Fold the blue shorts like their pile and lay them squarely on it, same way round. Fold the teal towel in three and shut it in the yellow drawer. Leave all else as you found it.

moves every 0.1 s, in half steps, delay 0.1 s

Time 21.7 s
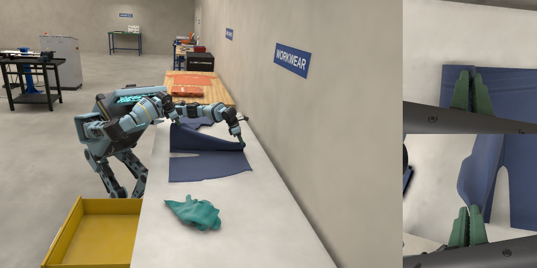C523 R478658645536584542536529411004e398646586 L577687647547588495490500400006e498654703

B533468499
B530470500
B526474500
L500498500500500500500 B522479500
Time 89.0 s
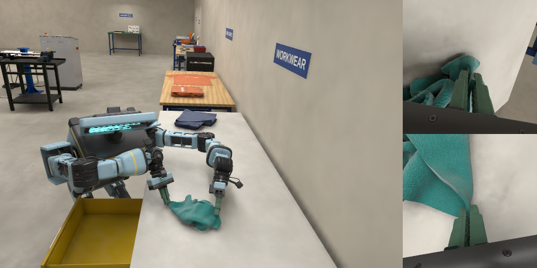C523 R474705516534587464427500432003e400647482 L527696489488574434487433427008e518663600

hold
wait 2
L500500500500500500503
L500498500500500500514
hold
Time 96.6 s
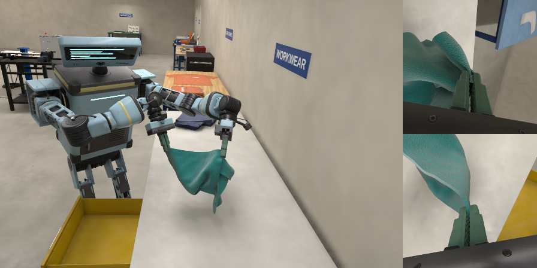C523 R474637516534587464427500432003e393608494 L529627489488574434487433427004e495607588

hold
hold
hold
hold
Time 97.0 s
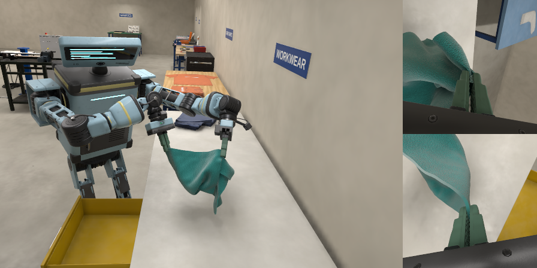C523 R474637516534587464427500432003e393608494 L529627489488574434487433427004e495607588

hold
hold
hold
hold
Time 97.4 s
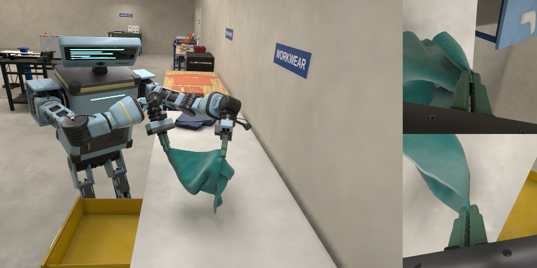C523 R474637516534587464427500432003e393608494 L529627489488574434487433427004e495607588

R492498494502488505500 L497500510504496500500
R484496487503476508500 L495500518511490501500
R482494484504472509500 L493502521513490500500
R482496484503472511500 L492502520512490499500
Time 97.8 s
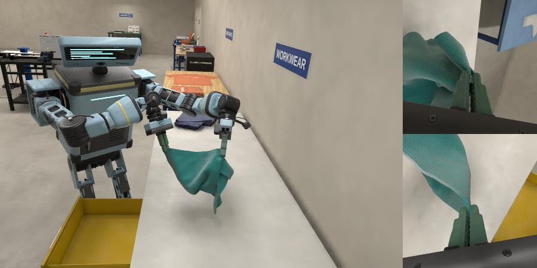C523 R473637515535588467433499426003e391608491 L528627491490577436490436424004e496608589

R482496484503472511500 L492502523511488501500
R482496486504470509500 L493502521511488501500
R482496486506470510500 L493502521513490500500
R481496485505472512500 L492502520513490500500
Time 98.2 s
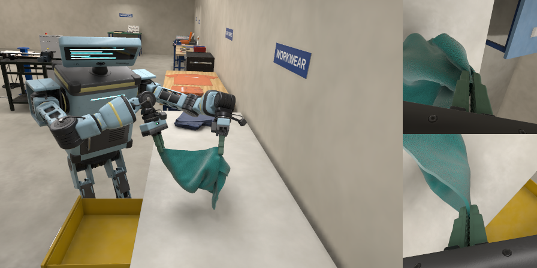C523 R469636511534591478451497413003e386608487 L527628496495581442496442419004e498610593

R480496483503472511500 L492500520512490499500
R480496483504472509500 L492502523512490499500
R481496485504472509500 L492502523513490500500
R481496485503472511500 L491500522513490500500
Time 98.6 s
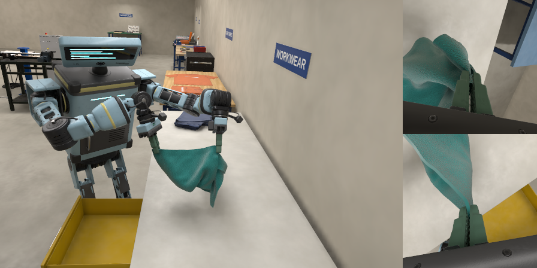C523 R464635508530595488471497404003e381608484 L525628500500586450502450414004e499610595

R481494485503472511500 L492500520512490499500
R479494484504472509500 L493500521511490501500
R479496484504470509500e485490490 L493502521512490502500
R482496484503470511500 L492500523513488500500
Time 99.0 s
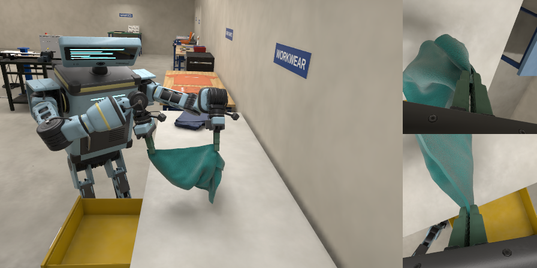C523 R460634504525597496492498400003e378607481 L523629505503590457509457410004e500610596

R491494479502472510500 L487502529514482503500
R502496479497470510500 L486504535515476506500
R507496479495470509500 L484504539516474508500
R505496478495470509500 L484504539516474508500
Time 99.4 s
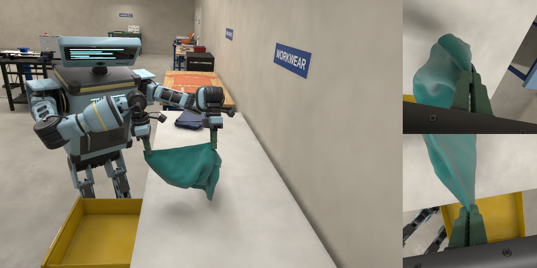C523 R458634500518598502515499401003e377605481 L521629511506594467522467408004e501610598

R506496476495470509500 L484504539516474508500
R506496476497468510500 L484504539516474508500e508488511
R506496476498468508500 L484502539516474508500e510480516
R505496478496470507500 L484502539516474508500e509478514
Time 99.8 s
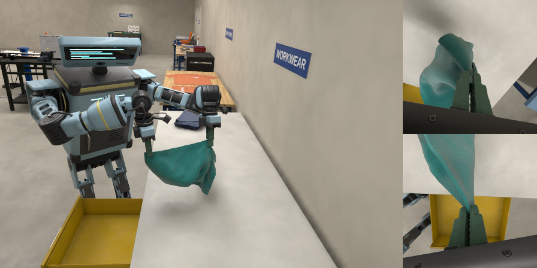C523 R459633495510599502537499407003e381602483 L517630520506598480541479411004e502609600

R506496476495470509500e513474509 L482504538516472508500e509480514
R506496476495470509500e512466511 L482502538516472508500e509480514
R506494476496470507500e515474515 L481502540516474508500e509482514
R505492478496472507500e517482516 L483500536516476508500e504480514
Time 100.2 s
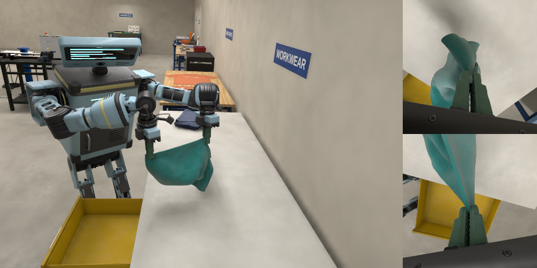C523 R461632489503600501557499418003e384597486 L514631528503600492559492420004e504605604

R501498485497482505500 L491502522511484506500
L498500508
L501500503
hold
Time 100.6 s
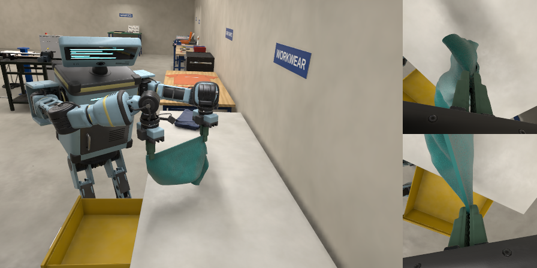C523 R462631487500600500568500427003e386594488 L511631533500600500568500427004e505603606

hold
hold
R499502497
hold
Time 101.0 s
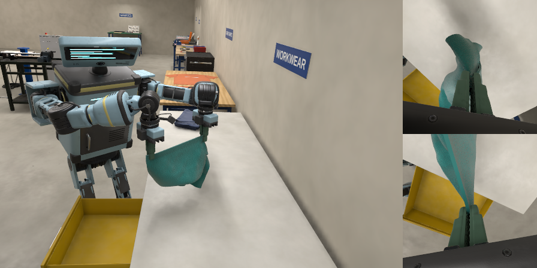C523 R462631487500600500568500427003e386594488 L511631533499600500568500427004e505603606

hold
hold
hold
hold
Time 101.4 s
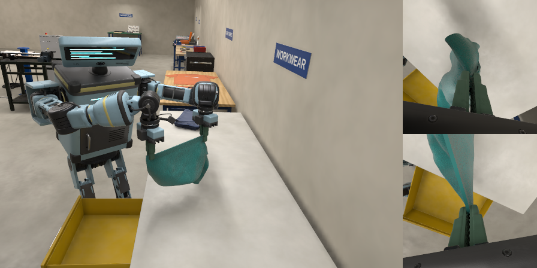C523 R462631486500600500568500427003e386594488 L511631533499600500568500427004e505603606

hold
hold
hold
hold
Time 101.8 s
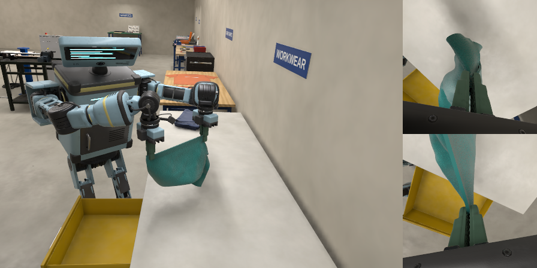C523 R462631486500600500568500427003e386594488 L511631533499600500568500427004e505603606

hold
hold
hold
hold
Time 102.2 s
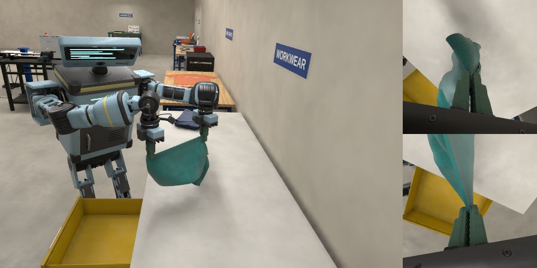C523 R462631486500600500568500427003e386594488 L511631533499600500568500427004e505603606

hold
hold
hold
hold
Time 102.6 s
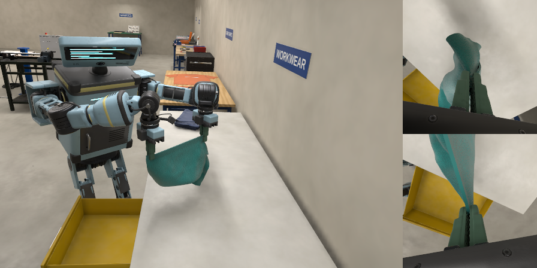C523 R462631486500600500568500427003e386594488 L511631533499600500568500427004e505603606

hold
hold
hold
hold
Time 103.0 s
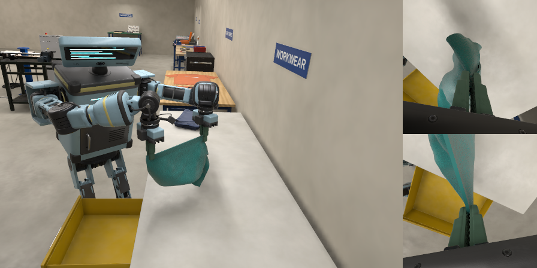C523 R462631486500600500568500427003e386594488 L511631533499600500568500427004e505603606

hold
hold
hold
hold
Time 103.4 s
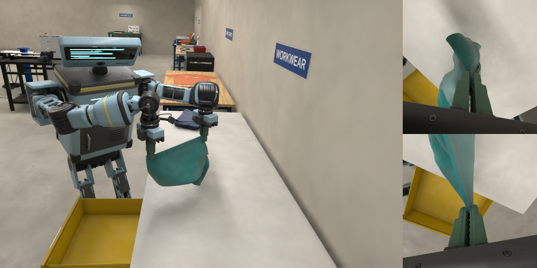C523 R462631486500600500568500427003e386594488 L511631533499600500568500427004e505603606

hold
hold
hold
hold
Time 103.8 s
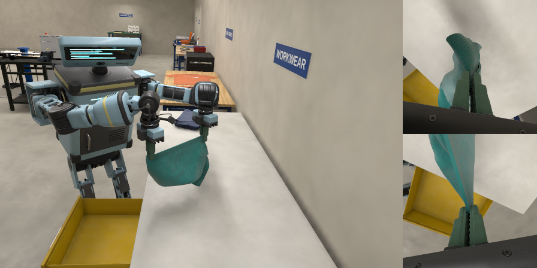C523 R462631486500600500568500427003e386594488 L511631533499600500568500427004e505603606

hold
hold
hold
hold
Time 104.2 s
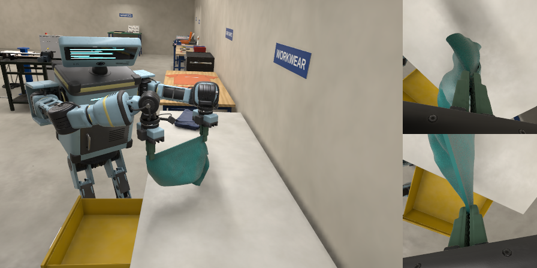C523 R462631486500600500568500427003e386594488 L511631533499600500568500427004e505603606

hold
hold
hold
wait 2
R499500493498500499500 L505502496499500497500
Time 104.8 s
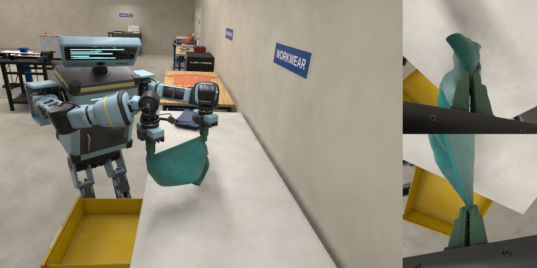C523 R462631486500600500568500427003e386594488 L511631533499600500568500427004e505603606

R510506472490500493500 L515506472493500492500e497486494
R521512448482502486500 L523510447485500485500e494482486
R525514434480502483500 L528512433481500481500e492492480
R527514431481502481500 L531514433479500480500
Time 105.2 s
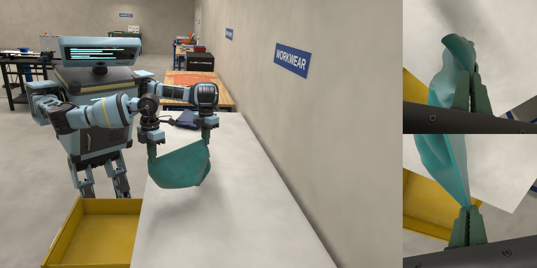C523 R465633479507599492568490427003e386594487 L514633526507600493568490427004e504601604

R526514433479500480500 L531512433479502480500
R525512434478500482500 L531510433479502480500
R526512433478502482500 L529512432479500480500
R526512433479502480500 L529512432477500479500
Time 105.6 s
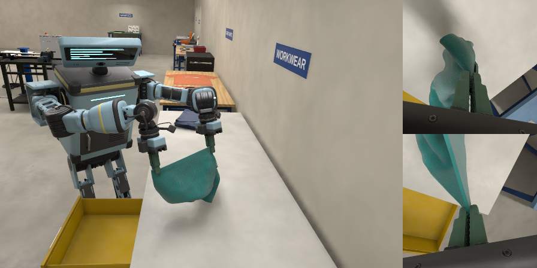C523 R471636465520595478565470431003e384597486 L520635511520596479565471430004e502602598

R528514433479502480500 L529510432478502477500
R528512433479502480500e495508497 L529510432480502478500
R527510435479500480500 L529510432479500480500
R523514440481500481500 L525514439479500480500
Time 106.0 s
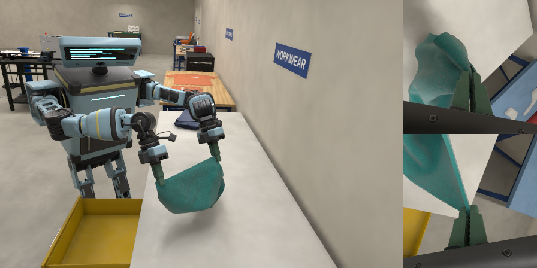C523 R477638451533587464560451436003e383599485 L526638497533588465560452436004e498604592

R507536470486502488500 L507534470485502485500
R492550503490502493500 L492550503491502491500
R484556518494500495500 L485556519495500493500
R480558521496500495500 L482558522496500495500
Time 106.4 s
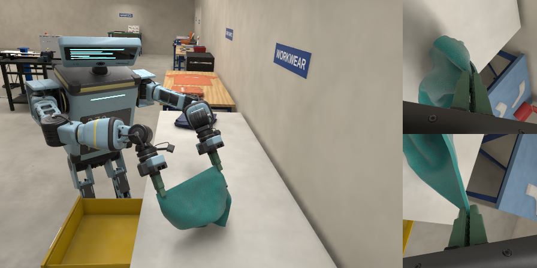C523 R478646447540581456555441441003e380604483 L526646493540581457555441441004e497609592

R479560518496500495500 L481560519496500495500
R481562519496500495500 L481562519496500495500
R481560519496500495500e476528490 L481560519496500495500
R480558521496502495500e477526492 L482558522496500495500
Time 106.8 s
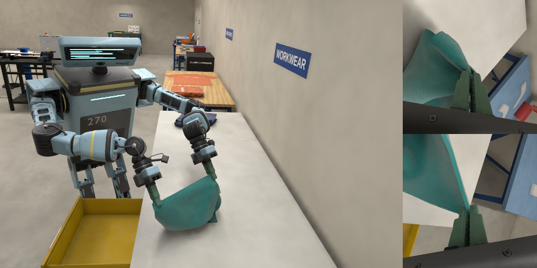C523 R473659452543578454553437443003e373612479 L522659497543578455553438443004e500618598

R480558521e480530494 L480558521496502495500
R481560519496500498500e481532497 L480560521496502495500e505528525
R481560519495500497500e483532498 L481558519496500495500
R483556520496500495500 L483554520
